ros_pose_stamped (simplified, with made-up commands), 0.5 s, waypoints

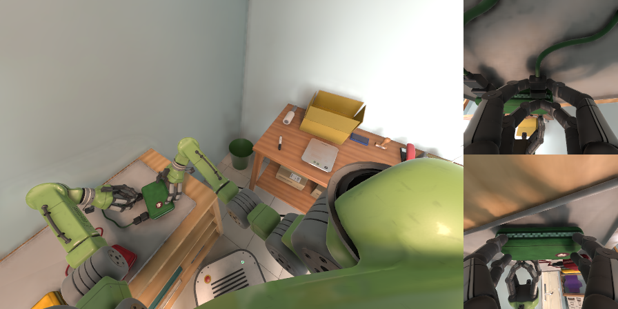R 496 137 54, -13 60 -79, -98 -21 0, 104, tips 19 -61 147, 18 59 147, -18 59 146, -18 -59 146. L 524 283 44, 12 -56 -82, 98 21 0, 21, tips 20 13 146, 18 -23 146, -18 -5 143, -18 5 143. Base. Head -22 52. Camera 104 -26 707, 57 -23 -79, -37 -93 0
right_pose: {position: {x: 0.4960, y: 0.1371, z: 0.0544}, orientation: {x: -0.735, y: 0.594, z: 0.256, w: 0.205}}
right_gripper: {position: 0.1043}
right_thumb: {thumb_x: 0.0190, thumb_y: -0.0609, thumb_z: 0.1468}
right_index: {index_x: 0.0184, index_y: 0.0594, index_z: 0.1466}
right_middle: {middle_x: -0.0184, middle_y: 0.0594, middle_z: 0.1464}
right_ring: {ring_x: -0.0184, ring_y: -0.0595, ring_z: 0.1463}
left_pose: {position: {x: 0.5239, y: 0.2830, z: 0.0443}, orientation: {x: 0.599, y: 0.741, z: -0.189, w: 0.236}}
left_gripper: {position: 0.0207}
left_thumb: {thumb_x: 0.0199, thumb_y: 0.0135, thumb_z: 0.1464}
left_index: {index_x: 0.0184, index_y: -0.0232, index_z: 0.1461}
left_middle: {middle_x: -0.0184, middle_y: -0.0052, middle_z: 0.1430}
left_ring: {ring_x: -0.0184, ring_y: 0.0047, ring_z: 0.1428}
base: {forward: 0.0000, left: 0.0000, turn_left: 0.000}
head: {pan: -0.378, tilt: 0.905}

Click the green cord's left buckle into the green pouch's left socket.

right_pose: {position: {x: 0.4931, y: 0.1441, z: 0.0537}, orientation: {x: -0.743, y: 0.576, z: 0.271, w: 0.209}}
right_gripper: {position: 0.0893}
right_thumb: {thumb_x: 0.0123, thumb_y: -0.0564, thumb_z: 0.1469}
right_index: {index_x: 0.0184, index_y: 0.0574, index_z: 0.1473}
right_middle: {middle_x: -0.0184, middle_y: 0.0597, middle_z: 0.1463}
right_ring: {ring_x: -0.0184, ring_y: -0.0598, ring_z: 0.1463}
left_pose: {position: {x: 0.5222, y: 0.2802, z: 0.0438}, orientation: {x: 0.593, y: 0.740, z: -0.198, w: 0.247}}
left_gripper: {position: 0.0058}
left_thumb: {thumb_x: 0.0180, thumb_y: -0.0130, thumb_z: 0.1327}
left_index: {index_x: 0.0184, index_y: 0.0156, index_z: 0.1275}
left_middle: {middle_x: -0.0184, middle_y: 0.0192, middle_z: 0.1277}
left_ring: {ring_x: -0.0184, ring_y: -0.0193, ring_z: 0.1279}
base: {forward: 0.0001, left: 0.0000, turn_left: 0.000}
